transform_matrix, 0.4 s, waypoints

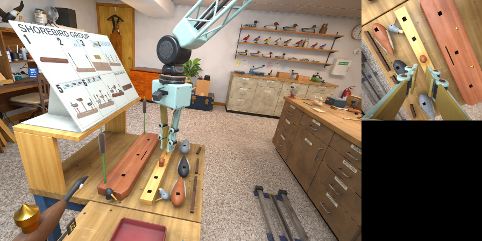R 902 -378 910, 0 1 -100, 83 -55 -1, 22. Camera 780 215 1254, 12 -92 -37, -98 -17 9
matrix: 0.552 0.834 -0.005 0.902 0.834 -0.552 0.014 -0.378 0.009 -0.012 -1.000 0.910; gripper: 0.022

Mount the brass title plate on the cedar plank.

matrix: 0.115 0.993 -0.002 0.914 0.993 -0.115 0.003 -0.451 0.003 -0.002 -1.000 0.904; gripper: 0.019
